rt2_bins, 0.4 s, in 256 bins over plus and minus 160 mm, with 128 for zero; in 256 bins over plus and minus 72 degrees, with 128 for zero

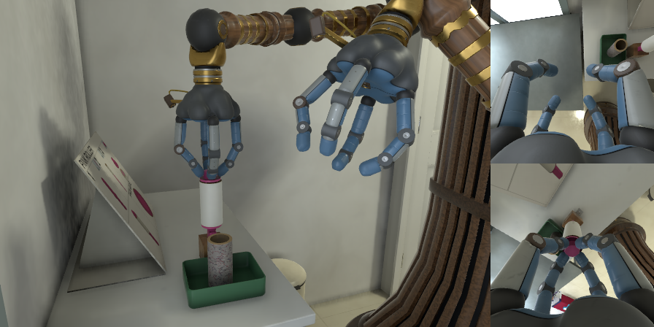R 744 259 220, 0 0 -100, -98 -21 0, 24, tips 0 -22 178, 22 -1 178, 0 22 178, -22 0 178. L 544 481 301, 43 22 -88, 78 -57 24, 78, tips 0 49 179, 48 0 179, 0 -49 178, -49 0 179. Camera 698 944 394, -4 -97 -23, -100 4 0

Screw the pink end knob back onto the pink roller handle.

0 128 127 129 128 128 166 214 128 123 128 132 128 128 128 132 128 124 128 128 128 128 128 128 128 128 153 128 128 128 128 128 128 128 128 128 128 128 128
